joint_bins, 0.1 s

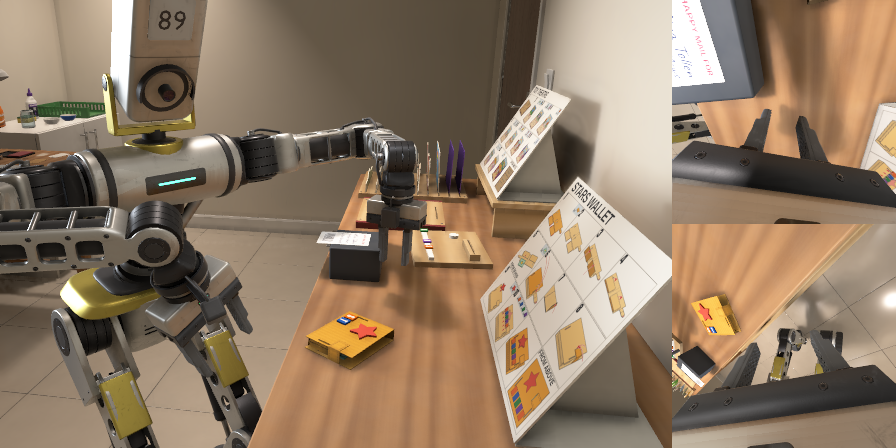R joints 100 50 -97 109 -68 69 -129, 412 -115 96, -4 42 -91, 7 -90 -42, 70. L joints 104 83 -99 123 -86 93 -32, 340 347 77, 0 0 -100, 95 32 0, 36. Torso joints 281. Base. Camera 990 -481 505, -67 67 -32, 71 71 1

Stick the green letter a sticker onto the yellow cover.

128 128 128 128 128 128 128 163 127 144 131 125 126 133 117 83 128 128 128 128
